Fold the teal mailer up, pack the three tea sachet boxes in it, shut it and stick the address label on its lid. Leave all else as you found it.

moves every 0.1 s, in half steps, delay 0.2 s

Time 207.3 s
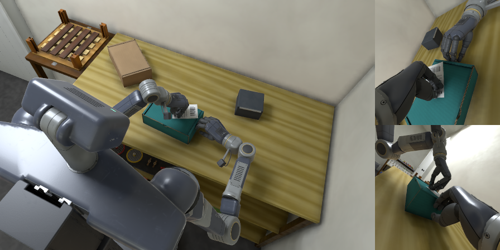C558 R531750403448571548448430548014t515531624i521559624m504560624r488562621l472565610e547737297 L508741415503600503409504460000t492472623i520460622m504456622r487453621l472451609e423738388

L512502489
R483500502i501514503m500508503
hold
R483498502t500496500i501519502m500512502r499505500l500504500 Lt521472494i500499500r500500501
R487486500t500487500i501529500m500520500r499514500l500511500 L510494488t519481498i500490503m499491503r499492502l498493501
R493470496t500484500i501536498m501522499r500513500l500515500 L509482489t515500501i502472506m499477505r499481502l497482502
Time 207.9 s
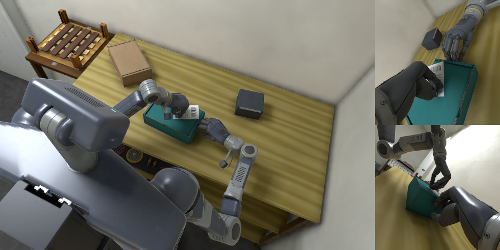C558 R533751402449571547447430548017t515530624i521562625m504563626r488563622l472566610e548737297 L508741415503600503409504460000t494470623i520460622m504456623r487453621l472451609e424738388

R498452493498498499500i501537498m501526499r500512500l500512499 L501470490t514513501i502465505m499466505r499474500l500470500
R499442489495502496500i501533497m501521499e523480488 L484464494499502494500t514513500i501466502m499471502r500477499
R503444481491512492500i501520497m500503500r500504500e519480471 L448462506501500493500t515512499i500476497m501483498r502486499
R502450473485520490500i500488501m499491500l500501500e510482459 L413466516504500493500t508506500i499490498m501494498r502492499l501494499
R496454471481526489500i499479503m499488501e510480454 L397468518504500493500
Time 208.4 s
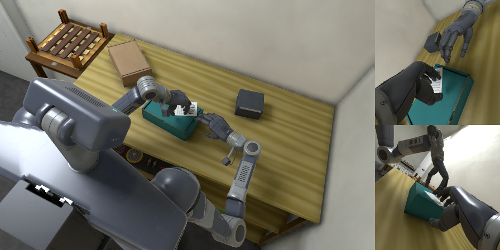C558 R535740399452575546447434553067t515515624i522602622m505592625r487579622l472581609e551733293 L504734415507600503408507460047t511484624i521423626m503422626r486424622l472421610e423738390

R495456472481528489500i499480502e514474455 L391470519502500491500i500501500
R496458471480528486500 L391470521502500491500i500501500m500501500
R496458471479528488500i500496500 L391470521505500491500
R495458472479528488500 L391472521505500491500t499500500
R495460472479528488500 L391472521504500493500
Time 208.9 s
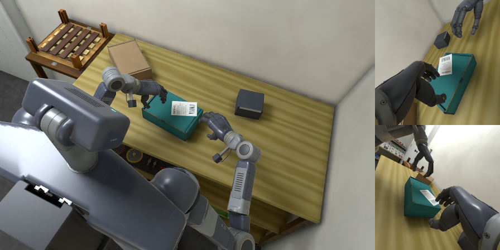C558 R535729391473587540458452577051t515514624i521580625m504580626r487580622l472582609e556725281 L476725421515599507410517461051t516486624i521420625m504421625r488420621l472418609e410743384

R495460472479528488500 L391470521504502493500
R496460473481528489500 L395472520504502493500e461494504
R495468478484522492500 L413478516502500494500e465492505
R496478483488516495500 L439484511501500496500e469492506
R499488492494508498500 L468490504
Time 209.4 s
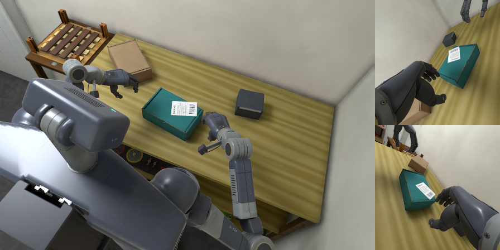C558 R535719384492596528475471592050t515514624i521579625m504580626r487580622l472582609e565709277 L449718427523597510411525462050t515486624i521420625m504421625r488420621l472418609e400743383

R500496497
hold
R498500499500500500500 L500500500
hold
R499500502t500504500i500496500m500495499r500496500l500495500 L500500500t500496500i500504500m500504500r500504500l500503500
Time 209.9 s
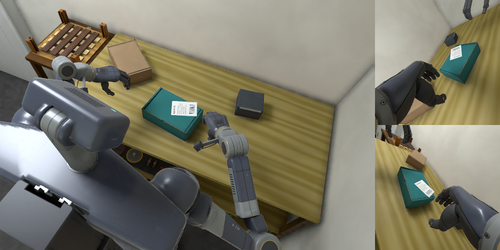C558 R535717383494597525478474594050t515514624i521579625m504580626r487580622l472582609e567706278 L445717428524597510411526462050t515486624i521420625m504421625r488420621l472418609e397742384

R504502517506494502500t500511500i500488500m500487499r500488500l500488500 L510504503499500502500t500495500i500505500m500505500r500505500l500504500
R509506533511486506500t500508500i500492500m500491500r500492500l500493500 L523508506499502504500i500505500m500505500l500504500
R510510542512484507500i500498500m500499500r500495500l500496500 L529510509499502504500t500496500i500505500m500505500r500505500l500504500
R511510543513484506500i500498500m500498500r500497500l500497500e497524526 L531512510498502506500t500496500i500505500m500505500r500505500l500504500
R511508543515484507500t500503500i500497500m500497500e495522527 L529510509498502506500i500505500m500505500r500505500l500504500
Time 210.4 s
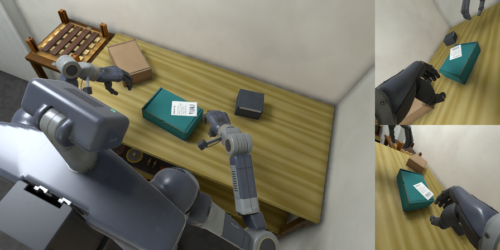C558 R536719389488595530471468590033t515523624i521571625m504571625r487571622l472573609e566710282 L449719429522597509410523463040t515481624i521426625m504427625r488426621l472423609e399742385

R511506543515484507500i500498500m500499500 L528510507499502504500t500497500i500505500m500505500r500505500l500504500
R510508542515484507500t501512498i500494499m500497499 L528510507499502504500t500497500i500505500m500505500r500505500l500504500
R510508542513484506500t500502500i500499500m500499500 L526510509499502504500t500496500i500505500m500505500r500505500l500505500
R511508543513484506500t501508498i500495499m500496499 L528510510499502504500t500496500i500505500m500505500r500505500l500505500
R511508543513484506500t499496501i500501501m500500501 L528510510499502504500t500496500i500505500m500505500r500505500l500505500
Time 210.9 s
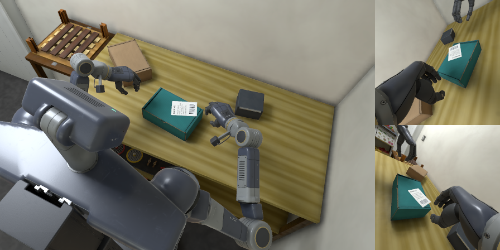C558 R539721402477589540461454580021t516531623i521566625m504568625r488568622l472570609e565717291 L457722432516598507408518464027t515476624i521434625m504435625r488434621l472429609e401740388

R511508543514484509500 L528510507499502504500t500496500i500505500m500505500r500505500l500506500
R511508543514484509500t499495501 L528510507499502504500t500496500i500505500m500505500r500505500l500506500
R511508543513484506500i500501500e499506548 L528510507499502504500t500496500i500505500m500505500r500505500l500506500
R510508542513486506500e500502550 L528510510499502504500t500496500i500506500m500505500r500505500l500506500
R506510539512486507500e495502550 L529510509497502503500t500496500i500506500m500505500r500505500l500506500
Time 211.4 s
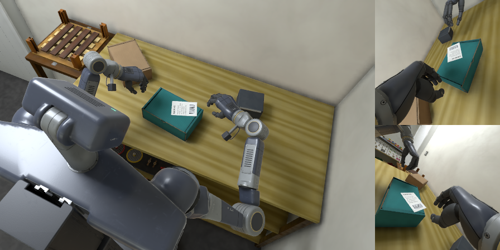C558 R542723415464581545453442566025t515527624i521567626m504567626r488568622l472570609e564721304 L465725435512599505407513466014t515471624i521442626m504442625r488441622l472438610e404738391

R505514535511484509500e492502550 L526510509498502506500t500495500i500506500m500505500r500505500l500506500
R503516534509484508500 L526510509498502506500t500495500m500504500r500505500l500505500
R502516533509486508500 L528510507499502504500t500495500
R496520523507486511500 L525510505t500495500
R490524515503486513500 L519512503499500502500t500495500
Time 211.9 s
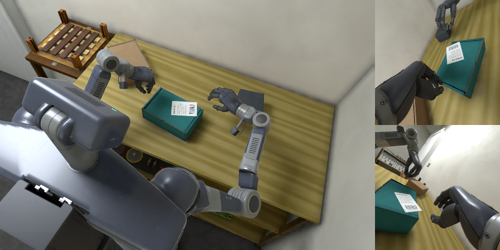C558 R543727425451573547449432553026t515527624i521567626m504567626r488568622l472570609e562721318 L473728437507600502406507468000t515464624i521449626m504449625r488449622l472446610e407736395

R487526513501486511500 L518510500499500502500t500495500
R487528515501484511500 L517510498500502503500t500498499i500502499
R485536518503480515500 L517514496t500492497i500506498m500502499
R479544522503478518500 L516518490500500500500t501484494i499510496m500504498
R475536518501480514500 L516520487t501489496i499507497m500503498
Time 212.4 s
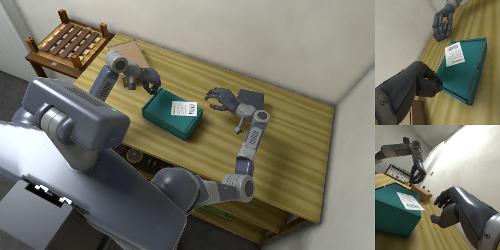C558 R540735430435565540451424543026t515527624i521567626m504567626r488568622l472570609e558720331 L479732438505600502405505468000t515460624i521449626m504450625r488449622l472447610e410735395

R473524511502486510500 L517522486t501498500i499503499m500501500
R472516505502490507500 L516520487
R473512504500492503500 L512518489t501498499
R476506504 L506514492
R476504504500498500500 L503512497i500503499
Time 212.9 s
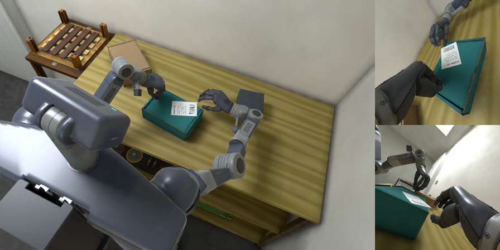C558 R533742433424557531453419535026t515527624i521567626m504567626r488568622l472570609e551716346 L484738435505600501405505468000t515459624i521449626m504451625r488449622l472447610e411738392

R476502504 L500512497
R477498502 L500512497
R483498502500500500500 L498510499
R487500500 L498506499
R490498499 Lt501491498i499506498m500501499
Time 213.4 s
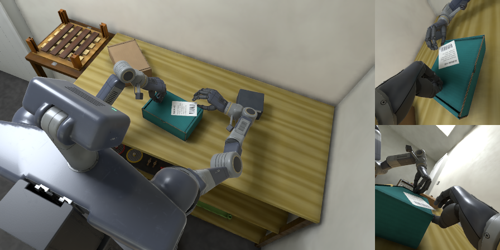C558 R527743435424557530453419534026t515527624i521567626m504567626r488568622l472570609e550718346 L484741434505600502405505468000t515459624i521449626m504451625r488449622l472447610e410739390

Lt502483494i499510496m500503498
Lt503480492i499512495m500504498
Lm500504498
Rt500502500i500497500m500497500r500497500l500497500 Lt503482492
Rt500505500i500494500m500494500r500495500l500495500
Rr500495500l500495500 L500504497
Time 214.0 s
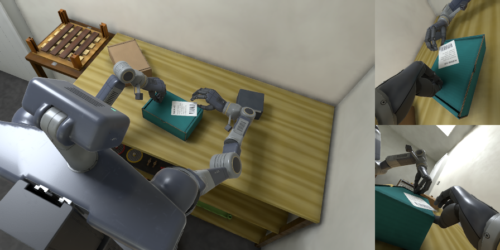C558 R526743435424557530453419534025t515527624i521567626m504567626r487567622l472569609e549718346 L484741434505600502405505468000t514456623i522450626m504451625r488449622l472447610e410739390

R498498496t500504500i500494500m500494500r500495500l500495500
Rt500504500i500494500m500494500r500495500l500495500
Rt500504500i500494500m500494500r500495500l500495500
Rt500504500i500494499m500494499r500495500l500495500
Rt500504500i500494499m500494499r500495500l500495500
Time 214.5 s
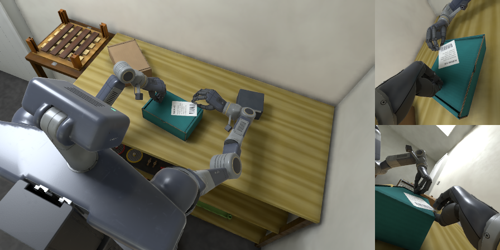C558 R526743435424557530453419535009t515534624i521557626m504557626r487559622l472561609e549719346 L484741434505600502405505468000t514456623i522450626m504451624r488449622l472447610e410739389

R500498497t500504500i500495500m500495500r500495500l500495500
Rt500504500i500501500r500495500l500495500
Rt500505500i500501500
Rt500504499i500496499r500494500l500494500
Rt501511496i499490497m500497498
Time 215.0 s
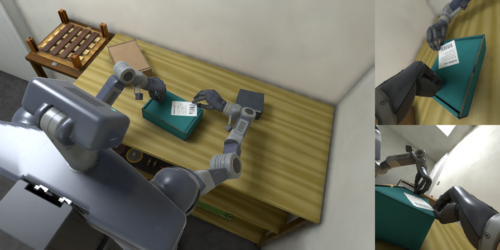C558 R527743434424557530453419534001t515537625i521555626m504551626r487552622l472554609e550719346 L484741434505600502405505468000t514456623i522450626m504451624r488449622l472447610e410739389

Rt502518492i499485494m500495497
Rt502522491i498485494
Rt502520492
Rt502517493i498485494
R498498499i500484494m501498499
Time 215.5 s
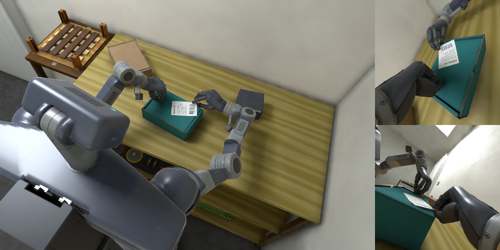C558 R526742434423557530453419534000t515541623i520554626m504547623r487547622l472549609e549719346 L484741434505600502405506468000t514456623i522450626m504451625r488449622l472447610e410739389

R497496500
R496492499
R494488498e508496496
R493486496
R493486496
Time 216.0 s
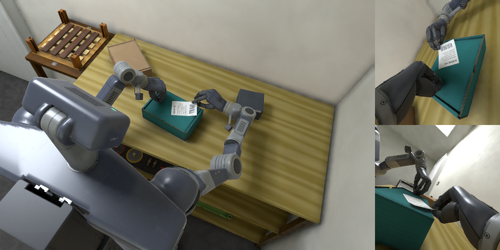C558 R526741435424557530453419535000t516541623i524551626m505547623r487547622l472549609e550719345 L484741435505600502405505468000t514456623i522450625m504451624r488449622l472447610e410740389

R494490498t501515494i496488494
R496492499t501509497i496491496m500499500
Rt501505498i497493497m500501500
hold
R498496499t503506498
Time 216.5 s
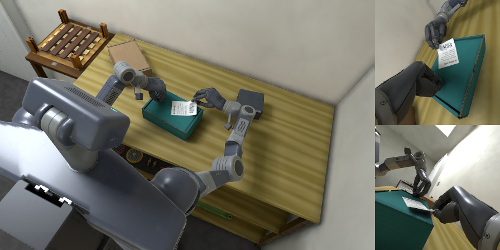C558 R525739434424557530453419534000t514541623i521551625m505548624r487547622l472549609e551719343 L484741435505600502405506468000t514456623i522450626m504451624r488449622l472447610e410740390

Rt503507498
Ri499494498
R498494499
R496490499
R496486499t503510497i499493497m500499500
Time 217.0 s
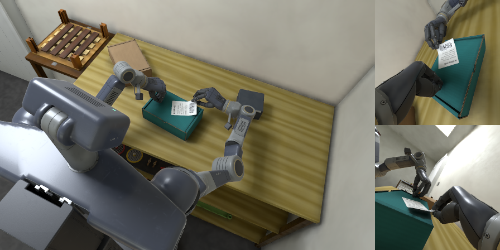C558 R525738434424557530453419534000t514540624i521550625m505548624r487547622l472549609e551719343 L484741435505600502405506468000t514456623i522450626m504451624r488449622l472447610e410740390

R496486499t503512496i499493497
R496486499t504515495i499492497m500498500
R496486499t504517494i499491496m500498499
R494486498502500501500t505519493i499489496m500497499
R497484497t505520492i499489495m500497498
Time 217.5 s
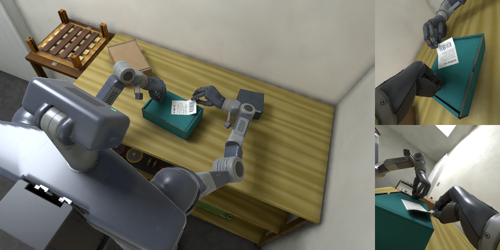C558 R524736435424557530453419534000t514540624i521549625m505548624r487547622l472549609e552719342 L484741435505600502405506468000t514456623i522450625m504451625r488449622l472447610e410739390

R497484497i499488495
R496484499500502503500t505520492m500496498
R496486499
R496484499502500501500
R497484497 Lt503487494i499508496m501503498
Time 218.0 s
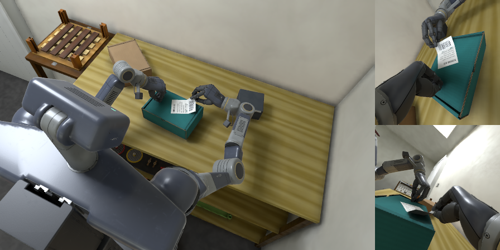C558 R523733434423556531454418534000t513540624i521547624m504547624r487547622l472549609e552720341 L484740435506600502406506468000t514456623i521451625m504451625r488449622l472447610e410739390

R496484499502500501500 Lt502496498i500503499m501500500
R497486500 Lt501501500i500499500m500499501
R496486499500502503500 Lt501500499i500499500m500499500
R496484499t507521492i499493497
R503500497500500500500t504520492i499494497m500499499r500504500l500504500 L498500499500500500500t501498499
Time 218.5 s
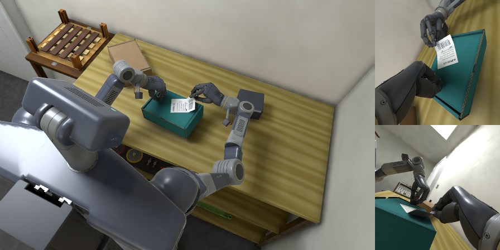C558 R521730435422554531455417533000t513540624i521546624m504547624r487547622l472549609e552721341 L484740435506600502406506468000t513460624i521452624m504450625r488449622l472447610e410739390

R504504498
Rt504521491i498491496m501496498r500499500l500499500 L500502500m500501500
hold
hold
hold
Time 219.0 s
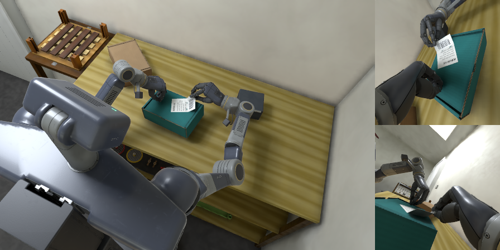C558 R522730435422554531455417533000t512541624i521546624m505548624r487548622l472550609e552721341 L484739435506600502406507468000t514459623i522450625m504450625r488449622l472447610e411739390

R501502498
R503506497
R503512497
R503516497500500497500 Lt501498500
R503516497 Li500501500
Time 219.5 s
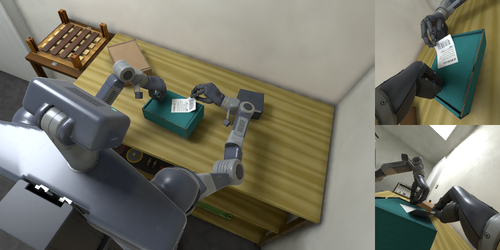C558 R523731435422554531456417533000t512541624i520546624m505548624r487547622l473549609e552721341 L484740435506600502406506468000t514459623i522449625m504450625r488449622l472447610e410739390

R504518498500500497500
R504518498498500496500
R505516497 Lt501498499i499502499
R504514495t506520492
R501514496
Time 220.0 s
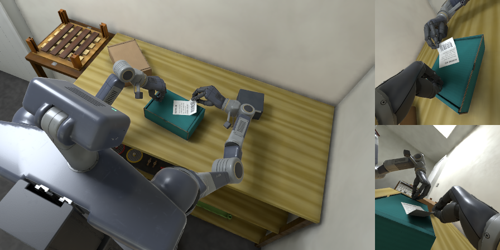C558 R524736435423556531454418534000t512541623i520547624m505548625r487547622l473549609e551720342 L484740435506600502406506468000t514459623i522449625m504450625r488449622l472447610e410739390

L498492499t501497500
R497506497 L500486497
L504484498i499503499
L511486499
Ri499488495 L518494500
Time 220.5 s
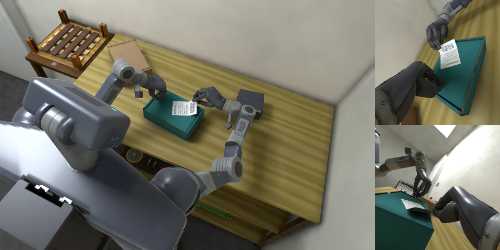C558 R525738434423556531454418534000t512541624i520548625m505548625r487547622l473549609e551720343 L485738435506600502406506468000t514459624i521449625m504450625r488449622l472447610e411738392

L524500499i500503499
L527504499499500502500
L527504499
L521502499502502501500
Rt505519493 L514502499
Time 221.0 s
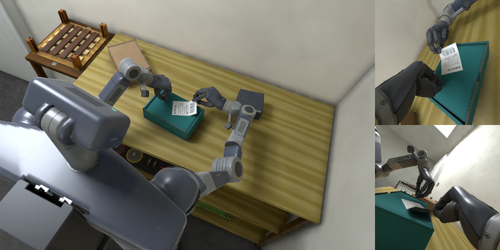C558 R525738434423556531454418534000t512541624i519548625m505548625r487547622l473549609e551720343 L491738435505600501406505468000t514459624i521449625m504450625r488449622l472447610e415736394

L507500498500500500500
hold
hold
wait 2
L500504500
L500510500i500502499
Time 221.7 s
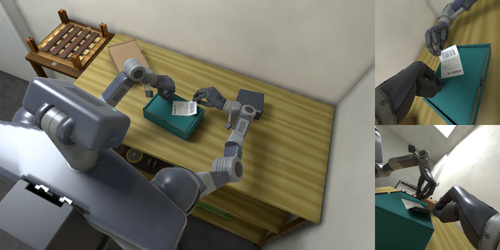C558 R525738434423556531454418534000t512541624i519548625m505548625r487547622l473549609e551720343 L494738435505600502405505468000t514459624i521449625m504450625r488449622l472447610e416735395

L500514500
L502516501
L501514498
L500512497i499503499
L500514497t502490497i499507498m500502499
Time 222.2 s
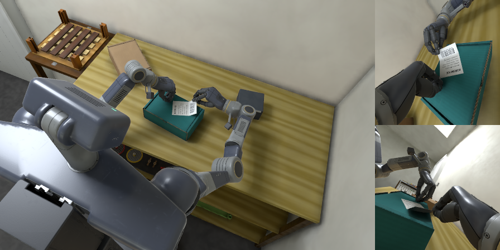C558 R525737434423556531453418534000t512541624i519548625m505548625r487547622l473549609e551720343 L494741436505600502405505468000t514459624i522449625m504450625r488449622l472447610e415736393

L500516500t503483493i499511496m500505498
Rt504519492i500487494 L500518500t504480492i499512495m500505497
hold
Lt503482492m501504498
hold
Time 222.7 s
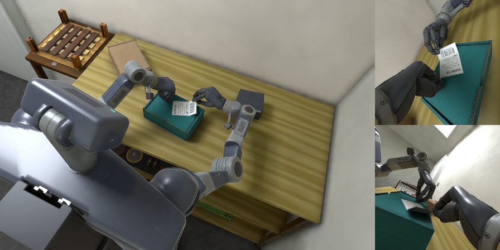C558 R525737434423556531453418534000t512542624i521548625m505549625r487547622l473549609e551720343 L494741436505600502405506468000t514456623i522451625m503451624r488449622l472447610e415736393

Rt503517493
R496502499
R494500498 L500516497
R493498499
R493496499
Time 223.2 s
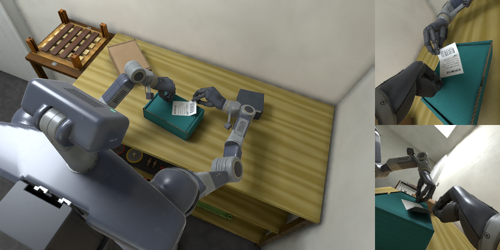C558 R525737434423556531453418534000t513542624i521548625m505549625r487547622l473549609e551720343 L494741436505600502405506468000t514456623i522452625m504451624r488449622l472447610e415737393

R493494499
R496494499
R496492499
R497492500
R497492500
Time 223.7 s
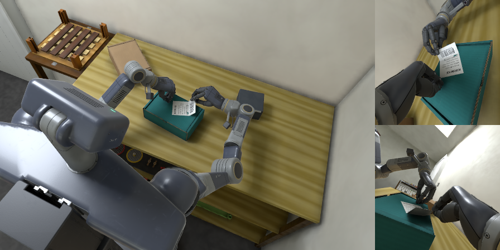C558 R523736434423557530453419534000t513542624i521548625m505549625r487547622l473549609e551720342 L494741436505600502405506468000t514456623i522452625m504451624r488449622l472447610e415737393

R497490500
R497490500
R497492500
R496492499
R496492499
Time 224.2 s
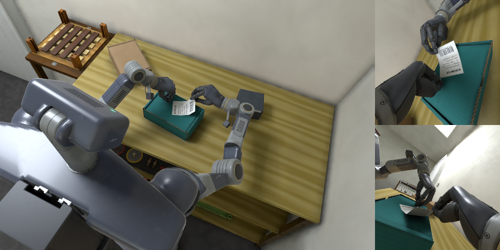C558 R523733434424557530453419534000t513542624i521548625m505549625r487547622l473549609e551721342 L494741436505600502405506468000t514456623i522452625m504451624r488449622l472447610e415737393

R497492500
R497492500
R497492500
R494492501
R494492501
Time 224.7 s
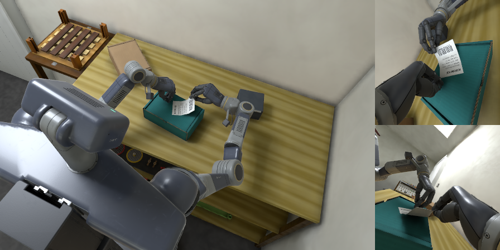C558 R522731434423557530453418534000t513542624i521548625m505549625r487547622l473549609e551721341 L494741436505600502405506468000t514456623i522451625m504451624r488449622l472447610e415737393

R497494500
R497494500
R497494500
R497496500
Re506494499
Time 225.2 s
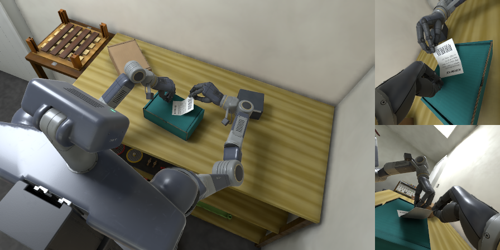C558 R521729434423557530453419534000t513542624i521548625m505549625r487547622l473549609e552721340 L494741436505600502405506468000t514456623i522451625m504451624r488449622l472447610e415737393

hold
hold
R500498500
R498496499
R497492500
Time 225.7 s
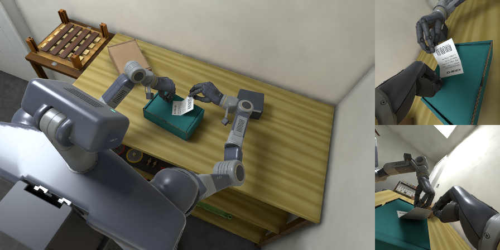C558 R520729434423557531453418534000t513542624i521548625m505549625r487547622l473549609e552721340 L494741436505600502405506468000t514456623i522451625m504451624r488449622l472447610e415737393

R497490500t503516494i498486494
R497488500
R497488500
R497486500t503518493m500494498
R497486500
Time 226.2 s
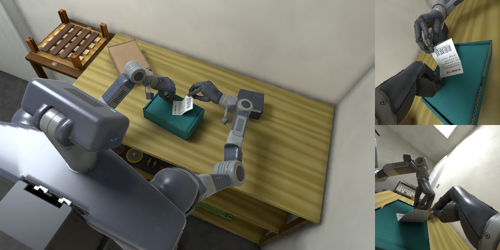C558 R519727434424557530453419534000t512541624i521546624m505548625r487547622l473549609e553721340 L494741436506600503405506468000t514455623i522451625m504451624r488449622l472447610e415737393

R498484499
R496490499
R496490499
R496490499
R496490499
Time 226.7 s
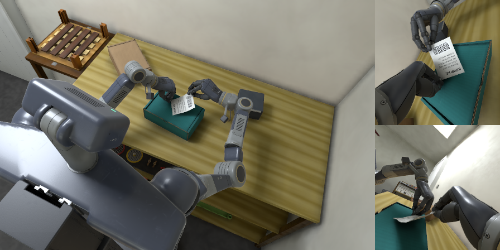C558 R518724434423557531453418534000t512541624i521546624m505548625r487547622l473549609e553720339 L494741436506600503405506468000t514455623i522451625m504451624r488449622l472447610e415737393

R496490499
R496488499
R497488500
R497490500
R498490499
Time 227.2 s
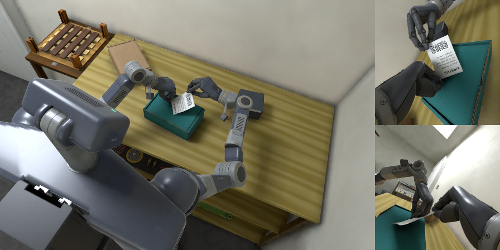C558 R518721434423557531453418534000t512541624i521546624m505548625r487547622l473549609e553720339 L494741436506600503405506468000t514455623i522451625m504451624r488449622l472447610e415737393

R498490499
R497490500
R497490500
hold
R498498499
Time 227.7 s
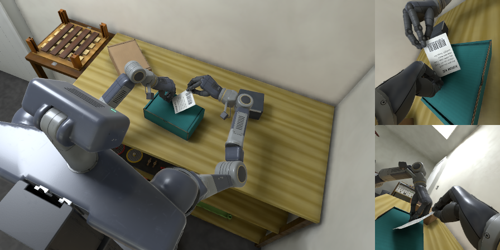C558 R517719435423557531453418534000t512541624i521546624m505548625r487547622l473549609e554720339 L494741436506600503405506468000t514455623i522451625m504451624r488449622l472447610e415737393

hold
hold
R498498499 L495506496
R498494499 L488498495499498502500
R498490499t505519493i498487494 L473486498499496502500
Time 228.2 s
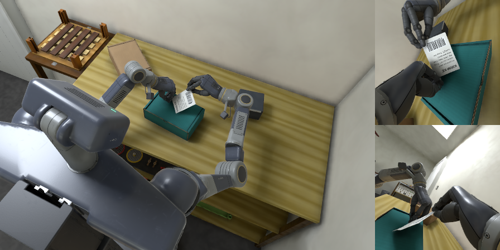C558 R517718434423557530453418534000t512541624i521546624m505548625r487547622l473549609e554720339 L494741436505600502405506468000t514455623i523451625m504451625r488449622l472447610e415737393

R497486497 L457474501
R497486497 L457472501
R497490497500502500500t503507498i499501500m500500499r500504500l500504500 L465482502
R497496497497506500500t503504499i499503501m500501499 L480490502
R497502495496510502500e505510478 L492496501
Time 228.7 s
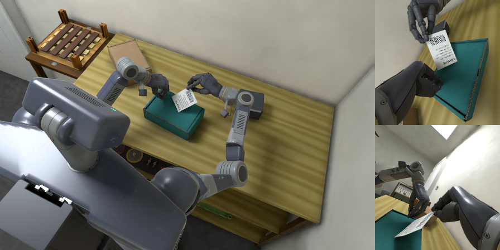C558 R517716435424557531454418534000t512541624i522546624m505549626r487548622l473549609e554719339 L485736436505600502406505466000t514455622i523451625m504450625r488449622l472447610e412737393

R494504492495518503500t503506498i499500500 L496498499t503491497i498506498m500503499
R492504491492524504500t504510497i499494498m500494499r500496500l500497500 L494498498t501501500i499501500m499500500
R489504491491526505500l500496500 L493496499t501502500
R489502491492526504500t504509497 L493498499i499502499
R489504491492526504500t504510497 L494498501
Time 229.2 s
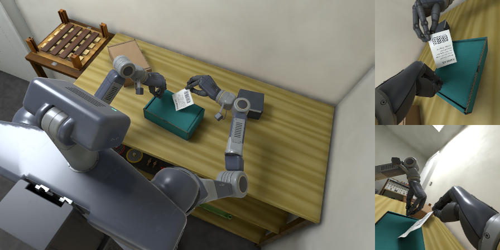C558 R516717434428557540463420547000t512542624i521548625m504549626r487548622l472550609e554726329 L484735437505600502406505466000t514457623i522449626m503450625r488449622l472447610e412737394

R491504492491526505500 L494498501m501500500
R489504491491526505500t504511496i500493497e497514463 L493498499
R489502491492526504500m500495497 L494498498
R489502491492526504500t504512496i499493497 L494496498
R488504493492524504500 L493496499
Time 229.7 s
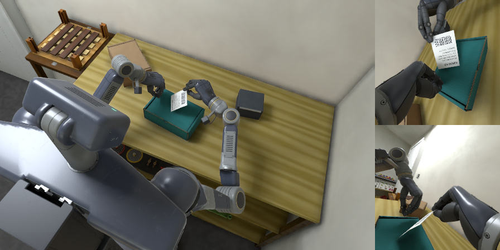C558 R514718432438558552480424561000t513542624i522547625m504549626r487547622l473549609e553731317 L482735437505600502406505466000t514458623i522450625m504450625r488449622l472447610e411737393

R489504494490524502500t503505499i499500500m501501499r500504500l500504500 L493498502
R491504492490526502500t504512496i499493497m501496498r500501500l500501500 L494498501i500501500
R491502492492526504500t504513496i499492497m501495498 L496498499
R491502492492522504500t504510496i499492497r500498500l500498500 L494496498
R489502494493518505500e507494495
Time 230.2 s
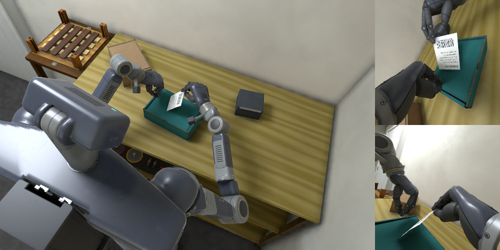C558 R512719431449561561498429570000t512543624i522548625m504549626r487548622l473550609e556730310 L481735437504600502406505466000t514458623i522449626m504450625r488449622l472447610e411737394

R491500495495516503500t504511496e483518499 L496498499
R495500496496510502500t504513495
L497498500
Rt503503500i499502500m500501499r500504500l500504500
Ri499501500
